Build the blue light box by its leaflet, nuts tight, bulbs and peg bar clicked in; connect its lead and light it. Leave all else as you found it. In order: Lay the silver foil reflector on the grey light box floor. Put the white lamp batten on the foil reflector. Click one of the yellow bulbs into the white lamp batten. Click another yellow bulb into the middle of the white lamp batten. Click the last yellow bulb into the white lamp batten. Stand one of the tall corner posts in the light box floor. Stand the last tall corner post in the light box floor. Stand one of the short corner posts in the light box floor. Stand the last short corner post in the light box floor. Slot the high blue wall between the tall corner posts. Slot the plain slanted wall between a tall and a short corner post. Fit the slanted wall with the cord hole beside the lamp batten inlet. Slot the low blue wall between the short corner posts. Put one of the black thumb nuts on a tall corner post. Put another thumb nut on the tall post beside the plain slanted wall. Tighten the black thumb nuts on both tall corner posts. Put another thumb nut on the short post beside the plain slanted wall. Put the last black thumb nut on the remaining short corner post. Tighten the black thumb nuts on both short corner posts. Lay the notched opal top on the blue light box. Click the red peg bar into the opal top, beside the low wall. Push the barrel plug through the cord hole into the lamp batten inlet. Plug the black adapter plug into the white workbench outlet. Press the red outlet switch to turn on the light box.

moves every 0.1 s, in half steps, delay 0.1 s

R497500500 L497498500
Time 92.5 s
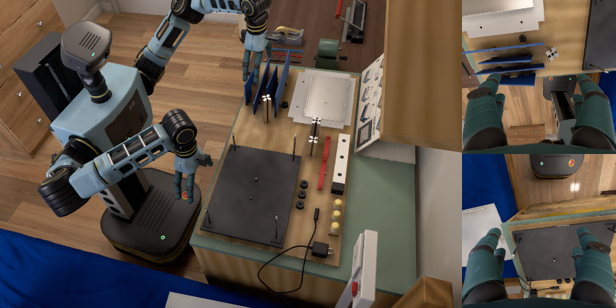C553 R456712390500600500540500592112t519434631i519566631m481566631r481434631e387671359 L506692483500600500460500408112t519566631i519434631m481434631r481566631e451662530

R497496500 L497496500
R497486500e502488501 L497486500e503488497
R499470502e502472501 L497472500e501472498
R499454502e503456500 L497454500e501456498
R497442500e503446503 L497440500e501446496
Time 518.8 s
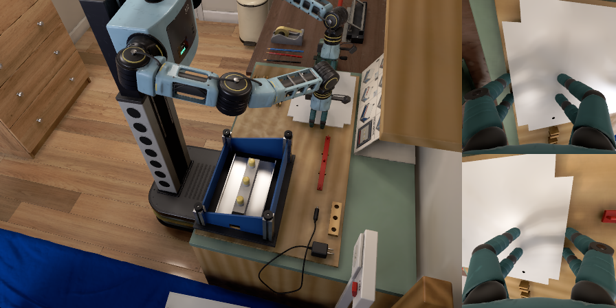C553 R559740469506598521471522407065t519464631i519545631m481545631r481464631e486670428 L574740521494598479472479406067t519535631i519452631m481452631r481536631e517670577

R496480505503498500500i500487499m500487499 L495480493
R498478506 L495478491
R496476507 L495474491
R498476509503500500500 L493476489
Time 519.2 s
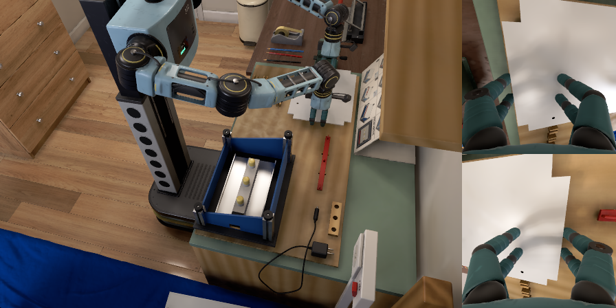C553 R559737469507597521472522407062t519464631i519542630m481542630r481464631e486669426 L574737521493597479472478407067t519535631i519452631m481452631r481536631e517669578

R498482509 L493480489
hold
R496492507
R496494507
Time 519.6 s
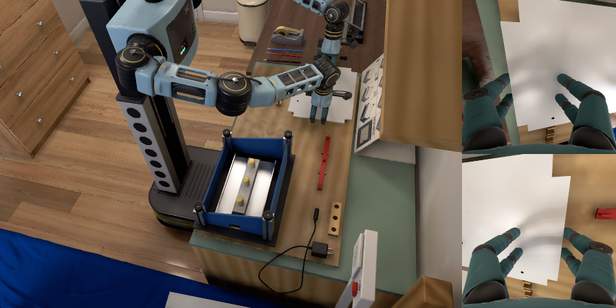C553 R559735469506597522472523407062t519464631i519542630m481542630r481464631e486668426 L574735521494598479472478407068t519535631i519451631m481451631r481536631e517668579

hold
hold
R496464507 L495466491
R498432506 L495434491
R498398506503500497500 L495400491497500497500
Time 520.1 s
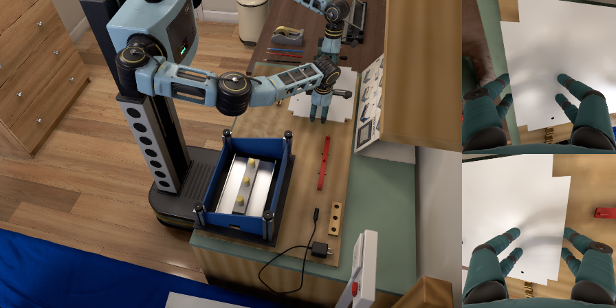C553 R559732469506597522471523407062t519464631i519542630m481542630r481464631e486667426 L574732521493597479472478407069t519535631i519451631m481451631r481536631e517668579

R495382506501500496500 L493382489
R489374501499498494500 L487372484497502495500
R482374490499498494500 L482372475497502495500
R468386469501498493500 L465386454497502495500
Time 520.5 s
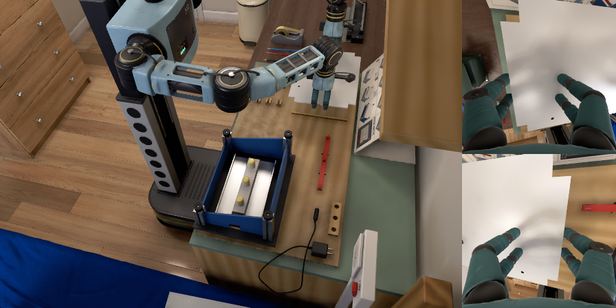C553 R558714469509597521472523407062t519464631i519542630m481543630r481464631e486659421 L574714520496597478472478407069t519535631i519451631m481450631r481536631e517661582

R452406448501500493500 L449404433497500495500
R436434427501500493500 L431434413495500493500
R425460415499500492500 L422460400495500493500
R420480409499498492500 L417480393495502493500
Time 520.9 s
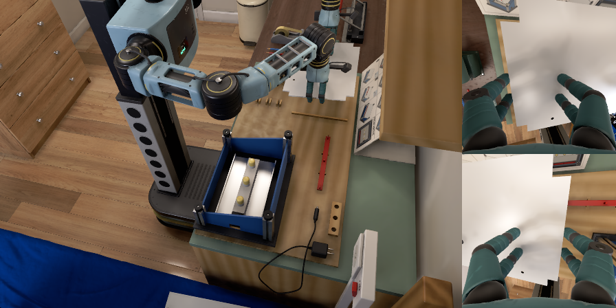C553 R551700459513597520473523407062t519464631i519542630m481543630r481464631e480652409 L566700510500597477471478407069t519535631i519450631m481450631r481536631e518656582

R419490406499498492500 L415490392496502492500
R418496405498498493500 L414494391495502491500
R418496405498498493500 L412496390495502491500e515496450
R415498405498500493500 L414498391494500492500e516490443
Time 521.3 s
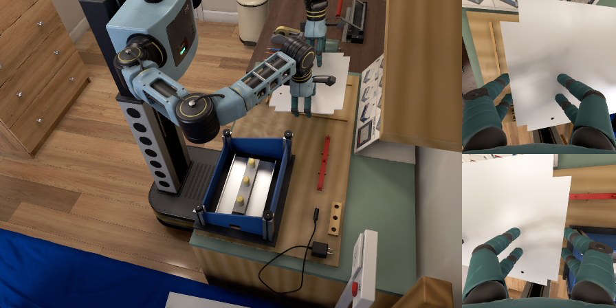C553 R537698440519596518474523406062t519464631i519542630m481543630r481464631e462652388 L552699492505597476469478407069t519535631i519450631m481450631r481536631e520656575

R417498406499500492500e430506456 L414498391494500492500e515492435
R417498406498500490500e385502445 L412498392495502491500
R418498405498498490500 L412496392493502489500
R417498406498498490500 L412498392493502489500
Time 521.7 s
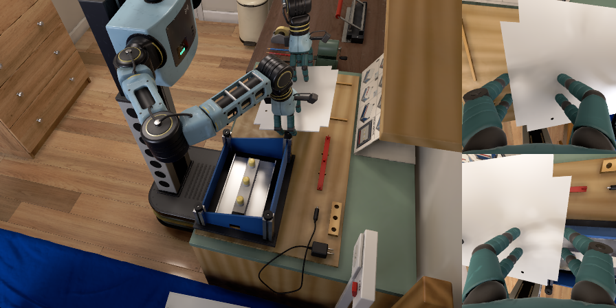C553 R523698423524596517475523406062t519464631i519543630m481543630r481464631e443653378 L539699475511596474468479408069t519535631i519450631m481450631r481536631e522654564

R417498406499498492500 L414498394494500492500
R418498407499498492500 L414498394494502492500
R419500406498500490500 L414496394495502491500
R420500409496500492500 L414496394495502491500
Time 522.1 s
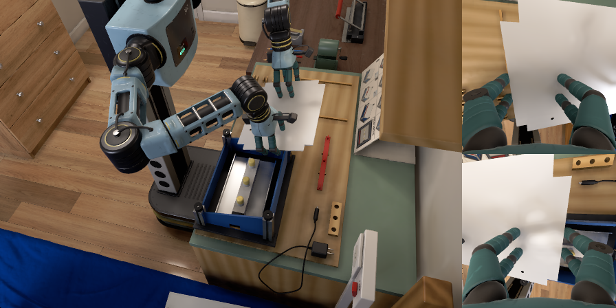C553 R512698409529594516477523405062t519464631i519543630m481543630r481464631e427653374 L528699460515595472467479408069t519535631i519450631m481450631r481536631e523653553

R420498409496500492500 L415496395495500491500
R420498409498498493500 L415498395494500492500
R420498409498498493500 L415498395494500492500
R420498409498498493500 L414498396494502492500
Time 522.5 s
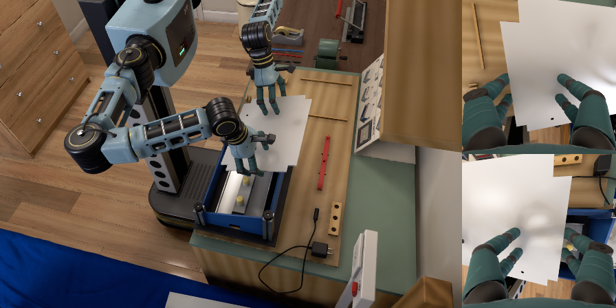C553 R499699392533593514478522405062t519464631i519543630m481543630r481464631e407653376 L515699443520594472466479408069t519535631i519450631m481450631r481536631e520652536

R421500410e418502528 L416498398
R431508420499500494500 L424506407494502495500
R442518435 L437516423
R463528462500500497500 L458526450495500496500
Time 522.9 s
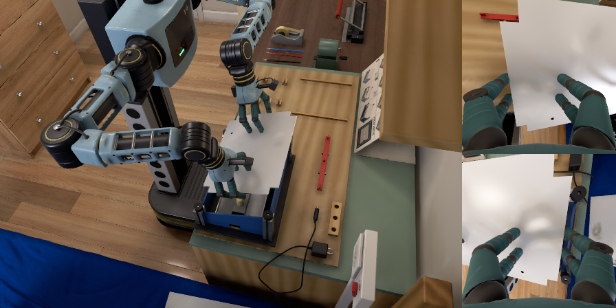C553 R485700375537592513478522405063t519464631i519543630m481543630r481464631e390653381 L501700426523593470465479409069t519535631i519450631m481450631r481536631e510651516

R480532486 L475530474
R493524502 L488524490
R498514509 L494514495
hold
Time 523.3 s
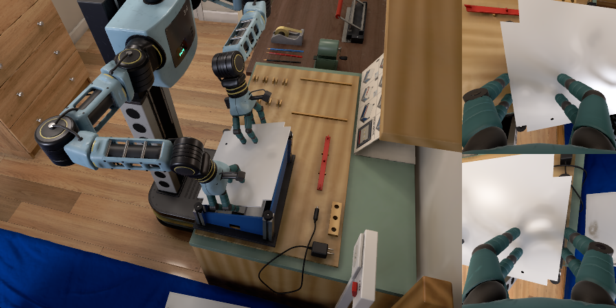C553 R483704372537592513478522405063t519464631i519543630m481543630r481464631e388652383 L499704423524592470465479409069t519535631i519450631m481450631r481536631e507653513

L495500496497502500500
L494498498
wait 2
R502498510
hold
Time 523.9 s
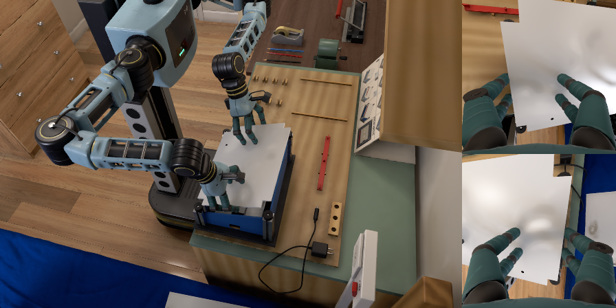C553 R483705372537592513478522405062t519464631i519543630m481543630r481464631e388652383 L499705423524592469465479409069t519535631i519450631m481450631r481536631e508653513

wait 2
R500504510501496496500 L493502496498500499500
R500510510501496493500 L490506497498498496500
R500510510 L490506497
R500506510
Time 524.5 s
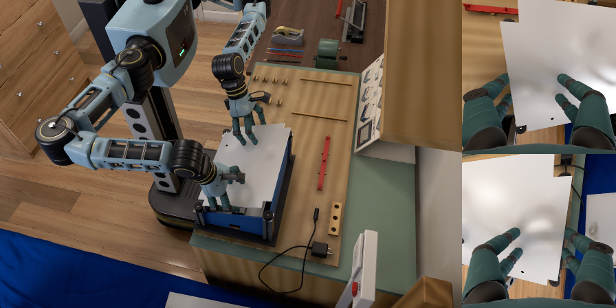C553 R483706371538591513479522405063t519464631i519543630m481543630r481464631e387652383 L499706423525592470465479409069t519535631i519450631m481450631r481536631e507654513

R501502511501498498500 L494500498498500499500
hold
hold
hold
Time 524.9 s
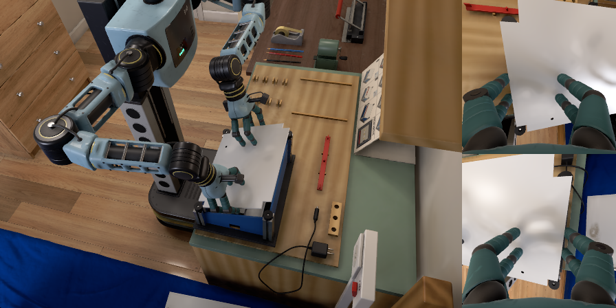C553 R483707371539591513480522405063t519464631i519543630m481543630r481464631e387652383 L498707423527591470466480408069t519535631i519450631m481450631r481536631e507654512

hold
R501500511 L494498498
R501504511 L494502498
R501508511 L494504498
R500510513501498498500 L496508499
R500510513 L496508499
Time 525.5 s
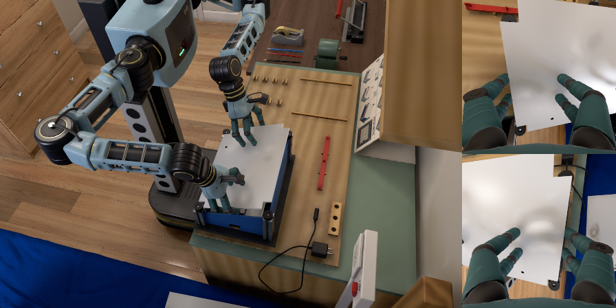C553 R483708371539591513480522405063t519464631i519543630m481543630r481464631e387652383 L498707423527591470466480408069t519535631i519450631m481450631r481536631e507654512

R501510511 L497508497
R501508511 L495508496
R501508511 L495508496
R500508510 L495508496
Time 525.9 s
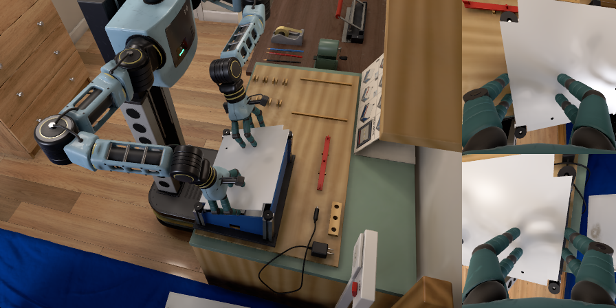C553 R483710372540591514481523405063t519464631i519543630m481543630r481464631e387652383 L498709423527591470466480408069t519535631i519450631m481449631r481536631e507655513

R500510510 L495508496
R501510511 L495508496
R501510511 L495510496
R501510511 L497510497
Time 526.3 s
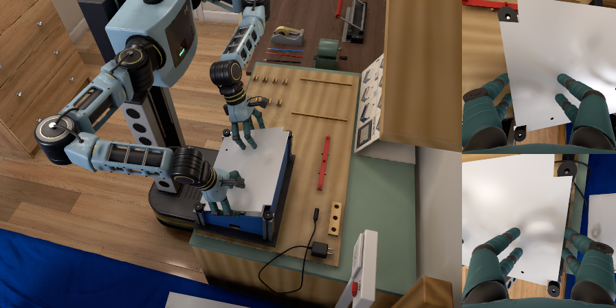C553 R483711372540591514481523405063t519464631i519543630m481543630r481464631e387652383 L498711423527592470466480408070t519535631i519450631m481449631r481536631e507655512

R501510511 L495508496
R501510511 L494508498
R498508512502498501500 L494508498499500502500
R498508512502498504500 L491508498500500503500
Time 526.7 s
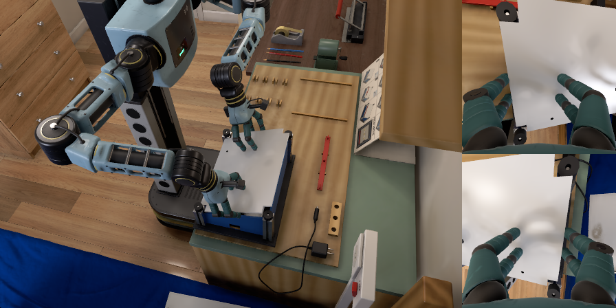C553 R483713372540591514481523405063t519464631i519543630m481543630r481464631e387652383 L498713423527591470466480408070t519535631i519450631m481449631r481536631e507656512

R498506512503498505500 L491506498501500506500
R498506512503500505500 L491506498499502507500
R500506510503500505500 L494506498499502507500
R501506511502500507500 L497506497499502507500
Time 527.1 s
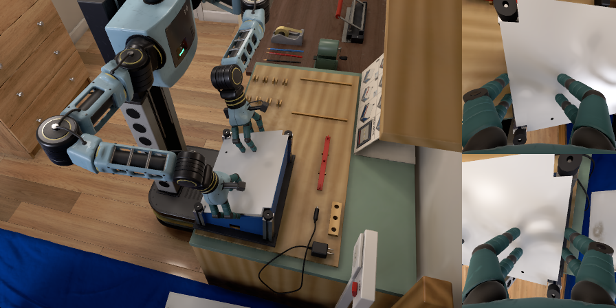C553 R483715372537592515480523405063t519464631i519543630m481543630r481464631e389652382 L497715423525592471466480408070t519535631i519450631m481449631r481536631e507657512

R501506511502498507500 L498504496499500507500
R502508510502498507500 L498506496501500508500
R502508510503498505500 L498506496501500508500
R502508510503500505500 L495506496
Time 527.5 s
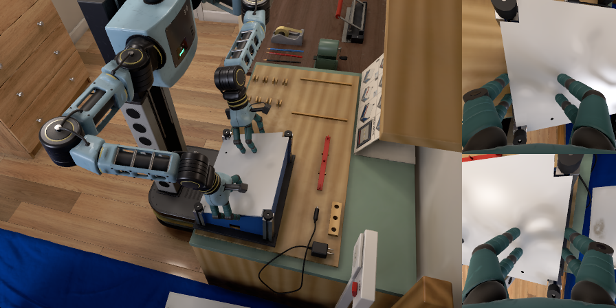C553 R483716372534593515479523405063t519464631i519543630m481543630r481464631e390652381 L498716423522594472467480408070t519535631i519450631m481449631r481536631e507658512

R501508511 L497506497499502504500
R501508511502500504500 L495508496
R501510511 L495508496
R502508510502498501500 L495506496497500503500
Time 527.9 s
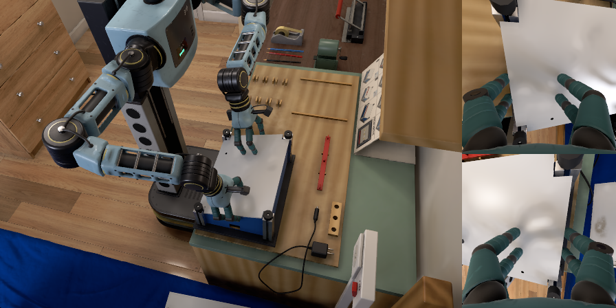C553 R483718372531594516478524405063t519464631i519543630m481543630r481464631e392653380 L498718423519594473467480408070t519535631i519450631m481449631r481536631e506660512

hold
hold
hold
Ri500491500m500491500 L496498499i500509501m500509501
R501498508i500497500m500497500 Li500503500m500503500
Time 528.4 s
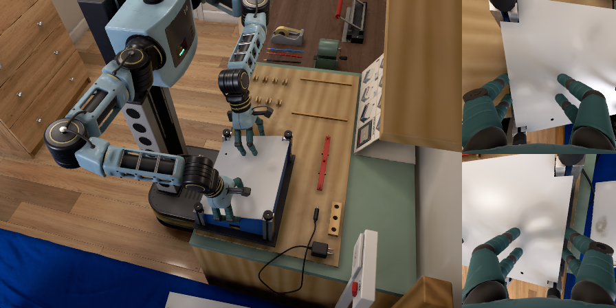C553 R483719372530594517479524405063t519464631i519543630m481543630r481464631e393653380 L498719423518595473468479408070t519535631i519449631m481449631r481536631e506660512

R499498507t500499500i500501500m500501500r500499500 L496498502t500501500i500499500m500499500r500501500
R499498504t500496500i500503500m500503500r500496500 L497498503t500504500i500497500m500497500r500504500
R497498500t500494500i500504500m500504500r500494500 L498498506t500506500i500496500m500496500r500506500
R497498497t500487500i500511500m500511500r500486500 L499498507500500500500t500514500i500491500m500491500r500514500
R495498496i500508501m500508501 L501498508i500495501m500495501
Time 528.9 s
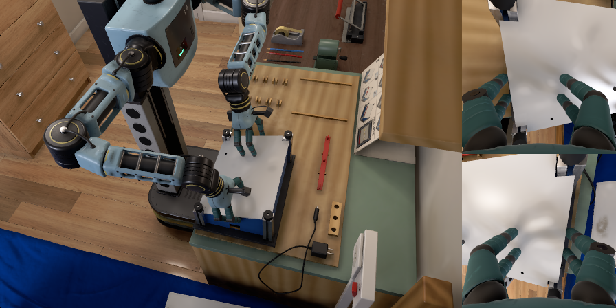C553 R483720372530594517479524405072t519459631i519547630m481547630r481460631e393653380 L497719423518594472468479408079t519540631i519445631m481445630r481540631e507660513

R497498497i500502501m500502501 L501498508i500501501m500501501
R497496497 L501498508i500507501m500507501
R498494496i500497500 L501496508i500508500m500508500
R498490496 L499490507m500506500
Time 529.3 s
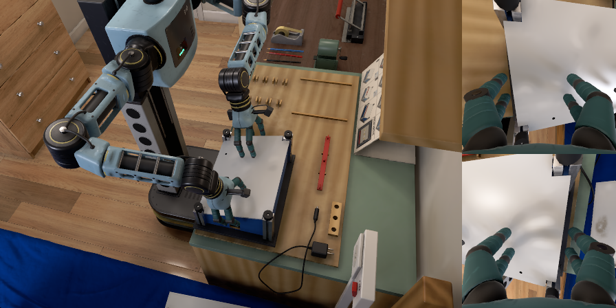C553 R483719371530594517479524405086t519450631i519552631m481552631r481450631e393653380 L498719424518594472468479408089t519550631i519445632m481445631r481550631e507660513

R497482497 L499482507
R497470500 L499472504
R497460503 L499462504
R499456504 L500456503
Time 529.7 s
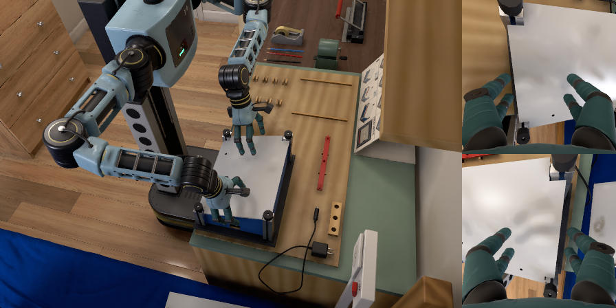C553 R482716370530594517479524405084t519450631i519550631m481551631r481450631e392653380 L498716425518594472468479408085t519550631i519449631m481449631r481550631e508659514

R500458503 L500458503
R499468502 L499468502
R499480502 L499480502
hold
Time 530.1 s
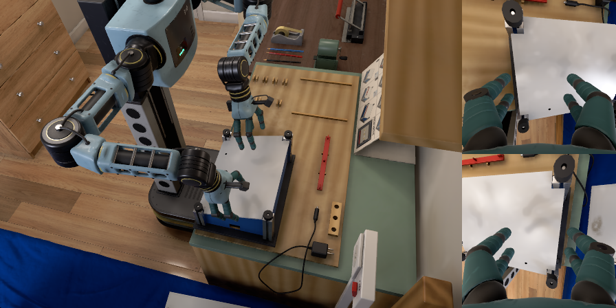C553 R482710370530594517479524405084t519450631i519550631m481551631r481450631e392652381 L498709425518594472468479408085t519550631i519449631m481449631r481550631e508656514

hold
hold
L499498504
hold
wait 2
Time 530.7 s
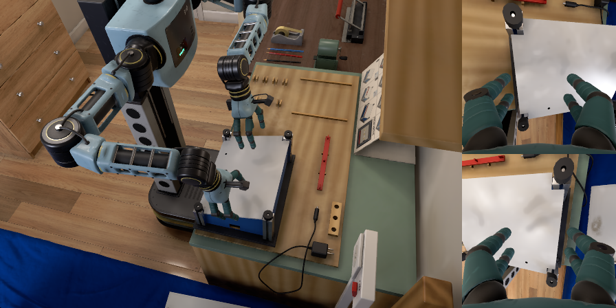C553 R482710370530594517479524405084t519450631i519550631m481551631r481450631e392652381 L498709425518594472468479408085t519550631i519449631m481449631r481550631e508656514

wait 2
R499498504
R501496506 L501500506
hold
R501498506
L499498504
